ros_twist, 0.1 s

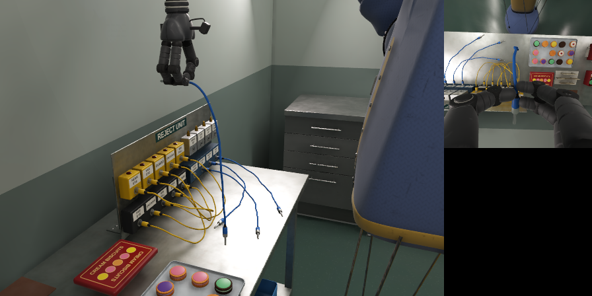R 635 -43 509, -1 0 -100, 3 100 0, 2, tips 0 -15 159, 15 6 160, -15 12 160. Base. Camera 148 821 689, 37 -86 -35, -92 -39 -2

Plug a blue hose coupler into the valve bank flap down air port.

twist: {linear: {x: -0.004, y: -0.037, z: -0.232}, angular: {x: 0.00, y: 0.00, z: 0.00}}
gripper: {position: 0.000}
thumb: {thumb_x: 0.000, thumb_y: 0.000, thumb_z: 0.000}
index: {index_x: 0.000, index_y: 0.000, index_z: 0.000}
middle: {middle_x: 0.000, middle_y: 0.000, middle_z: 0.000}
cmd_vel: {linear: {x: 0.000, y: 0.000}, angular: {z: 0.00}}
